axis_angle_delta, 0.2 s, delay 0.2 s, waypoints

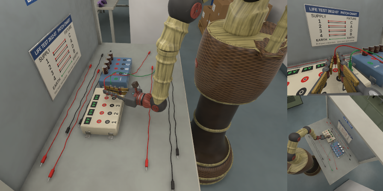R 665 188 117, 94 -34 -7, -34 -94 0, 11. Base. Camera 435 872 730, 5 -73 -68, -100 -7 0

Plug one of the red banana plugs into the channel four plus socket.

position: 0.0 0.1 -1.3; gripper: 0.0
base: 0.0 0.0 0.0
